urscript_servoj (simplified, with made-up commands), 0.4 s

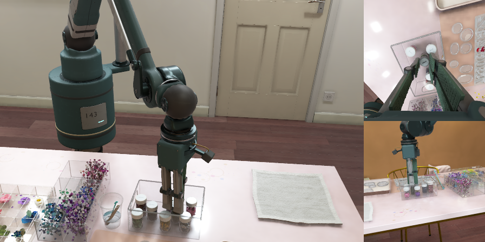R joints 4 43 130 0 90 143, 954 -63 833, 0 0 -100, 54 -84 0, 30. Torso joints 103. Camera 1634 -505 1524, -73 49 -48, 54 84 3
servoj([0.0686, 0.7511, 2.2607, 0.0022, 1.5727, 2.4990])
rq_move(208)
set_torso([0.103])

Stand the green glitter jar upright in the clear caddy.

rq_move(192)
